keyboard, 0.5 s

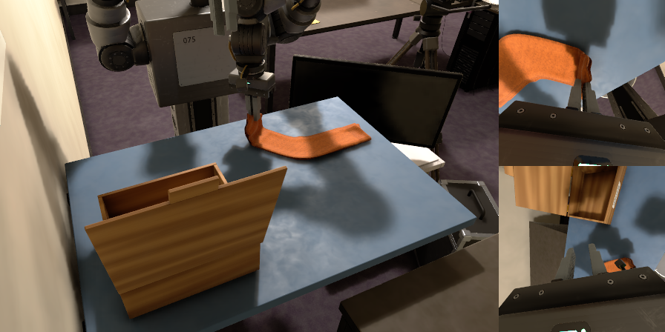R -45 290 731, 9 81 -58, -68 48 55, 26. L 15 588 879, 7 100 -4, -88 8 47, 5. Base. Camera 652, 0 66 75, 100 0 0

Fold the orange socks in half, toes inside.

L> d52 r30 s8 i1 q18 j2 x5
